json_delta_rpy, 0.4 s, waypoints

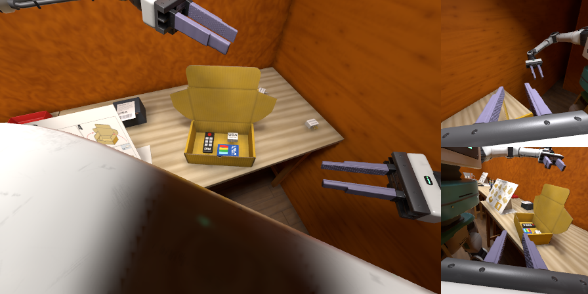R 368 -156 1002, -10 94 -34, 99 10 0, 39. L 491 171 1193, 11 -93 -34, -99 -11 0, 53. Base. Head 24 57. Camera 133 28 1343, 49 22 -84, 41 -91 0

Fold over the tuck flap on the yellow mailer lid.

{"right": {"position": {"x": 0.5, "y": 1.2, "z": -0.7}, "rotation": {"roll": 0.0, "pitch": 0.1, "yaw": 0.1}}, "left": {"position": {"x": 0.5, "y": 1.1, "z": -0.5}, "rotation": {"roll": 0.0, "pitch": 0.1, "yaw": -0.1}}, "base": {"forward": 93.8, "left": 9.0, "turn_left": 11.0}}
